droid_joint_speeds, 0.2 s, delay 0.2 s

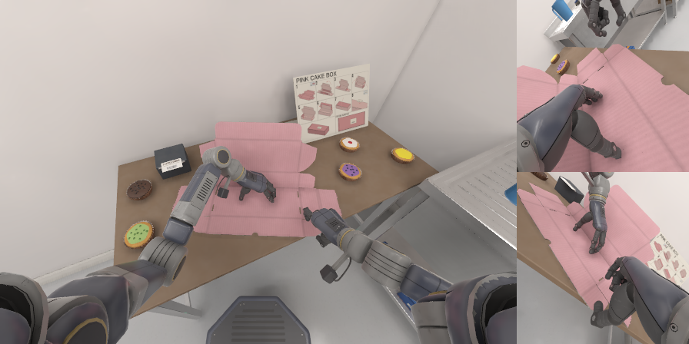R joints 100 64 -137 131 3 -32 42, 352 -170 58, 27 8 -96, 85 45 28, 30, tips 16 16 108, 16 77 108, 6 43 74, -10 40 66, -21 39 60. L joints 5 35 -26 70 51 -88 -69, 488 6 15, 1 -3 -100, 4 100 -3, 96, tips 15 12 123, 21 -106 124, 4 -107 125, -13 -106 122, -28 -104 103. Torso joints 572. Base. Head 0 50. Camera 105 0 629, 64 0 -77, 0 -100 0

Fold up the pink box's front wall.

[-0.09, 0.01, -0.02, -0.17, 0.08, 0.29, -0.05, 0.81, 0.000, 0.009, -0.005, 0.001, -0.009, -0.006, 0.000, 0.000, 0.000, 0.000, 0.000, 0.000, 0.000, 0.000, 0.000, 0.00, 0.00, 0.00, 0.00, 0.00, 0.00, 0.00, 0.07, 0.000, 0.000, 0.000, 0.000, 0.000, 0.000, 0.000, 0.000, 0.000, 0.000, 0.000, 0.000, 0.000, 0.000, 0.000, -0.002, 0.000, 0.000, 0.00, 0.00, 0.00]
